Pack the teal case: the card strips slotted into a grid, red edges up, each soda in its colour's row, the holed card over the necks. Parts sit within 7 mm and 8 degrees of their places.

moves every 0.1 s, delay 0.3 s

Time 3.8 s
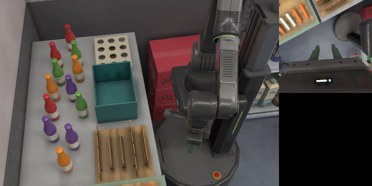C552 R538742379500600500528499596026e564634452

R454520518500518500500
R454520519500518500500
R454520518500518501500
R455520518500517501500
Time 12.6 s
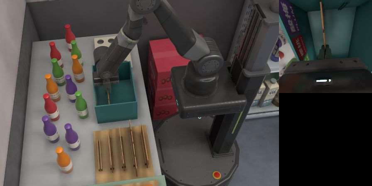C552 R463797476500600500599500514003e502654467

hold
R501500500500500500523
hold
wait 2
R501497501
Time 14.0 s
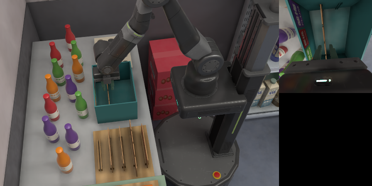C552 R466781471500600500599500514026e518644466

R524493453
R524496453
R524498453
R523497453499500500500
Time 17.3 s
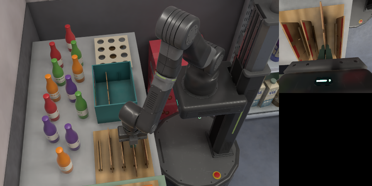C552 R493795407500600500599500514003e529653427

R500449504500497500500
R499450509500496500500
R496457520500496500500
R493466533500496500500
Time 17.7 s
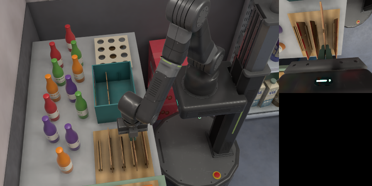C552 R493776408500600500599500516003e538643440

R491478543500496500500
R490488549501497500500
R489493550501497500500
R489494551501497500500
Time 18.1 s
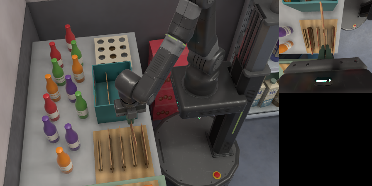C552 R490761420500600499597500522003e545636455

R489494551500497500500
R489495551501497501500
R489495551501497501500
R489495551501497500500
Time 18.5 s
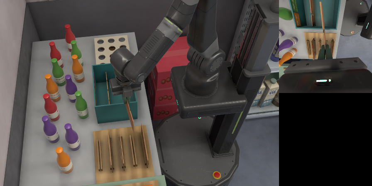C552 R486758442500600499596500527003e547634465

R489494551501497500500
R489496549501497500500
R491503542501497500500
R492510532501497500500
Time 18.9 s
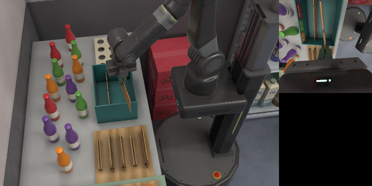C552 R481756464500600499595500531003e547633472

R495514518
R498514507500498501500
R500509502
R501502501500500500500
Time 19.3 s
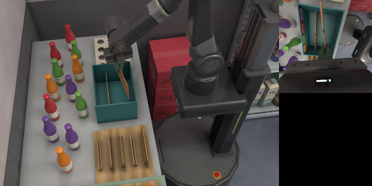C552 R478759478500600500594500534003e542634474

hold
hold
R500510499
R500520498501501500500
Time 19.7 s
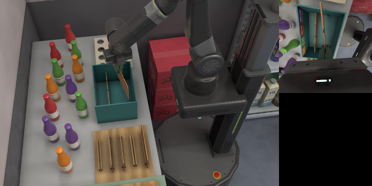C552 R478761478500600500593500535003e540634474

R500525498501505500500
R501525499500510500500
R501526501499513500500
R501525501500514500500
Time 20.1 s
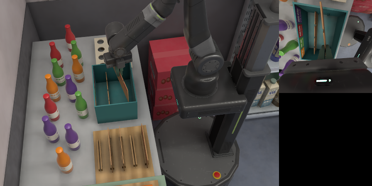C552 R478769478500600501595500532003e534637472

R500523500500510501500
R501522500500505501500
R501523500
R501524500
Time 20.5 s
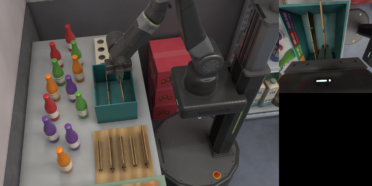C552 R478780478500600500599500515003e524641470

R500525500
R500525500
R501521500
R501515500
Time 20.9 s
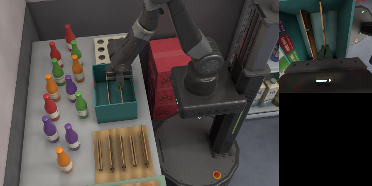C552 R478790478500600500599500513003e513647468

R501507500
hold
hold
hold
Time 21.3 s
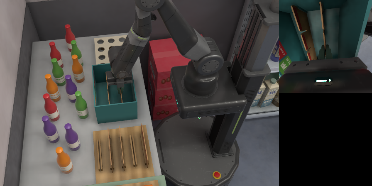C552 R478797478500600500599500514003e507651467

R501500501500500500523
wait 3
R500500500
hold
R501493500
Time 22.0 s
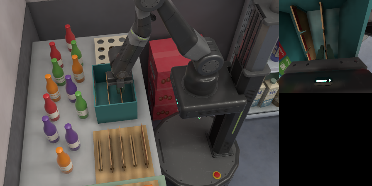C552 R478797478500600500599500514026e507651467

R501482500
R500470496
R499461488
R498461477
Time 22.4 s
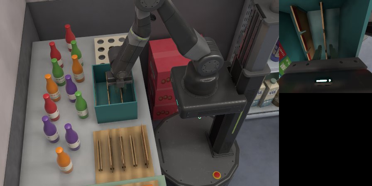C552 R478795478500600500599500514026e510649468

R496469464
R494479454
R493487450
R493492449
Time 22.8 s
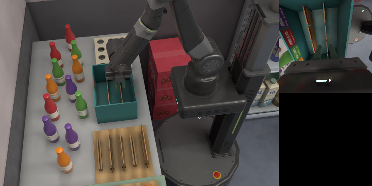C552 R477780471499600500599500514026e525641466

R493495449
R493497448
R494497449
R494497449
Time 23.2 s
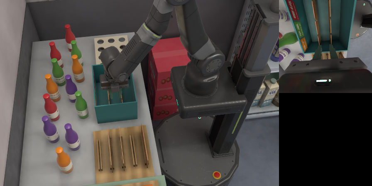C552 R474775449500600501599500514026e527641457

R493497449
R494504455499500499500
R496514465
R498519478
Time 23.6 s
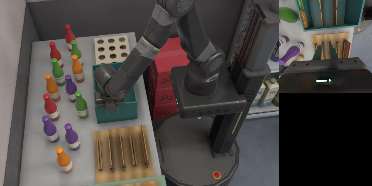C552 R470774426500600501599500514026e526645446

R499517490
R500512499
hold
hold
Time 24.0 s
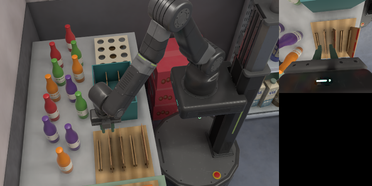C552 R468780413501600501599499514026e522651438

hold
hold
hold
hold
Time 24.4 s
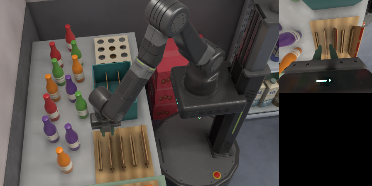C552 R468782413501600500599499514026e521651438

R501499502
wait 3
R502508492
R503517483500500501500
R503525479
R503527482
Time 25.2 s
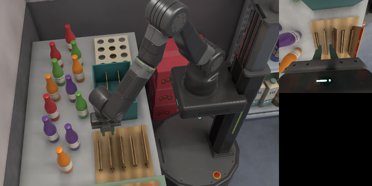C552 R468782413501600500599499514026e520652437

R502524490
R501517497
R501509501
hold
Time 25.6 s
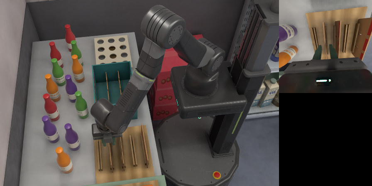C552 R469793404500600501599500514026e517659428

hold
R501498501499500500475
hold
R500499501
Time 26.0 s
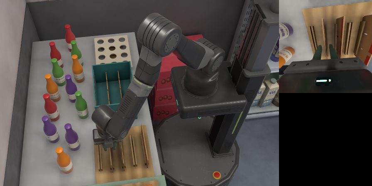C552 R469797404500600500599500514026e515661427

hold
hold
R501499501
R501497501
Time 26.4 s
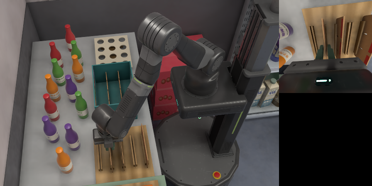C552 R469797404500600500599500514003e515661427

R501487501
R501475501500499501500
R501462504500493501500
R501453508500486500500
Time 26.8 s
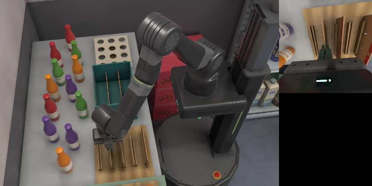C552 R469795404500600500599500514002e516659428

R501452515500483500500
R500457521501482500500
R500464528501482500500
R500470534500482500500
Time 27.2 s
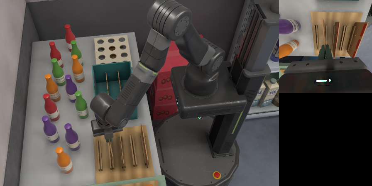C552 R469776407499600499595501530002e525649438

R501476540500482500500
R500481546501482500500
R500487550501482500500
R500492553501483500500
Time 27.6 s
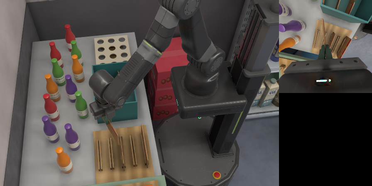C552 R469763421499600499584501555002e532641450

R500494553501484500500
R500494553500484500500
R500495553500484500500
R499495554501484500500
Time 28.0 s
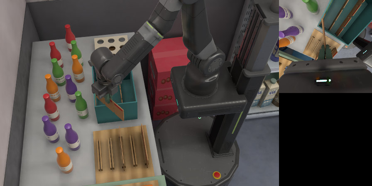C552 R469759443499600500567501574002e536637461

R499495553501484500500
R500495553501484500500
R500495553501484500500
R499496552501484500500
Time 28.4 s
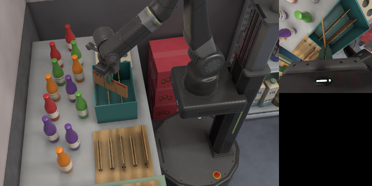C552 R469757466500600499547501588002e538636470

R499503542501485500500
R500510530501486500500
R500514517501490500500
R500514507501493500500
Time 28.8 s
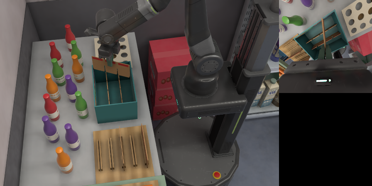C552 R469756487500600499525501597002e537635477

R500509501
hold
hold
hold
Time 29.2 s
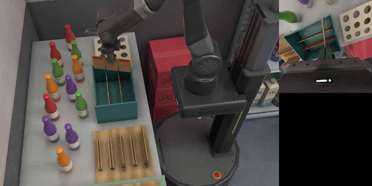C552 R469761492500600500514500599002e532637478

hold
hold
R501499499
hold
R501500499
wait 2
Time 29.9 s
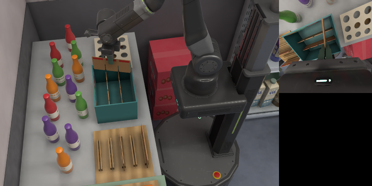C552 R469761492500600500514500599002e533637478

R500509500
R500519499500499501500
R500520499500494501500
R501516499500488500500
R501515500500485500500
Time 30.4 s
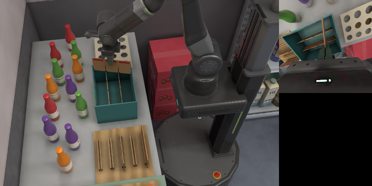C552 R468766491500600500514500599002e529638478

R501516500500485500500
R500515500500488500500
R501514500500492500500
R501516500
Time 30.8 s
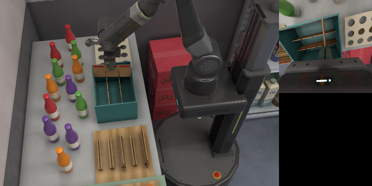C552 R469773491500600500494500600002e523641477

R501520500
R501525500
R501529500
R500529500
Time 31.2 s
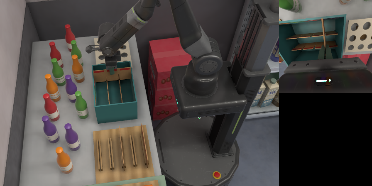C552 R468780491500600500487500599002e517644477

R500526500
R501520500
R501515500
R501508500
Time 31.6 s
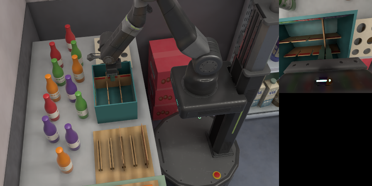C552 R468793491500600500487500599002e506651477

hold
hold
R501499500500499501524
hold
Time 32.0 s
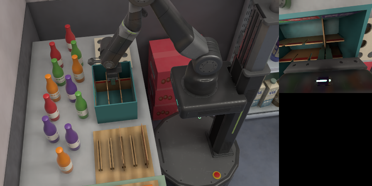C552 R468797491500600500487500599002e502653477

hold
hold
hold
hold
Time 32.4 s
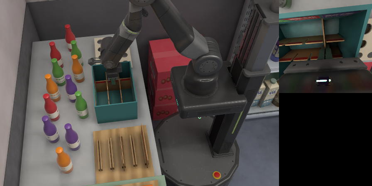C552 R468797491500600500486500599021e503653477

R501493500
R501481500
R502469498500504500500
R502462496500511500500
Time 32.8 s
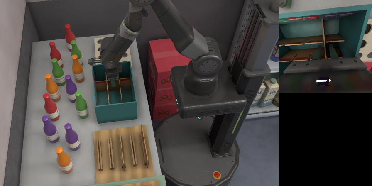C552 R468796491500600500486500599026e503653477

R502463491500516500500
R503468483500518500500
R505475474500519500500
R507482467499519500500
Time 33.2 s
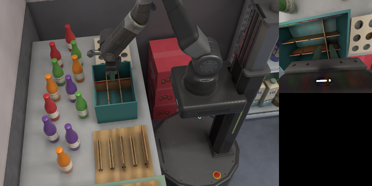C552 R469782489499600500500500600026e516644476

R508488461499519500500
R508491457500519500500
R508492455500519500500
R508493455499519500500
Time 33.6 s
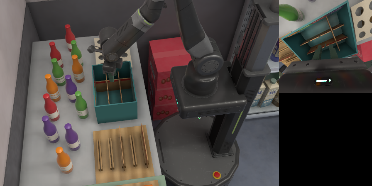C552 R471773476499600500528500596026e526640471

R508493455499519500500
R508493455499519500500
R508493455499519500500
R508493455499519500500
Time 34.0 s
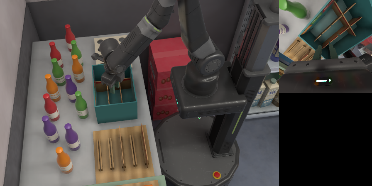C552 R474770456499600500554500584026e531639463

R508493455499519500500
R509493456499519499500
R508493456499519500500
R508495457499519500500
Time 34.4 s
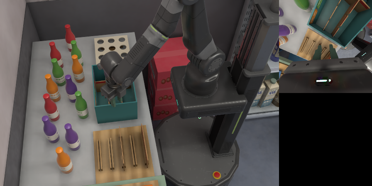C552 R477767436499600500575500566026e535639456

R507503464499519500500
R505515475499519500500
R502525486500518500500
R500531494500516500500
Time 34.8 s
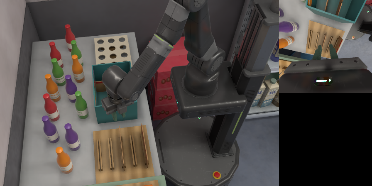C552 R480766418499600500591501542026e537640449

R500529499499513500500
R501522502499509500500
R501512502499505500500
R501504501
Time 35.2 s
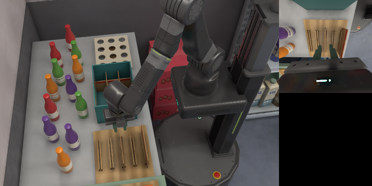C552 R481778414499600500598500519026e530646441

hold
R501499501500500500500
hold
R501504496
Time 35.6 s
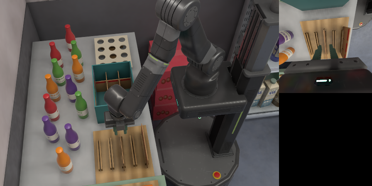C552 R481782414500600500599500514026e528647439

R501513489
R501522483
R501527481500501500500
R502526486
R502521494500500500500
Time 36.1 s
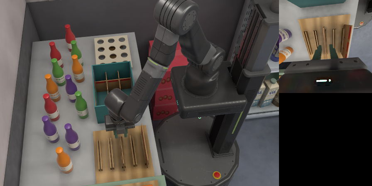C552 R481787410500600500599500514026e526651434

R501513500
hold
hold
R500499501500500500474
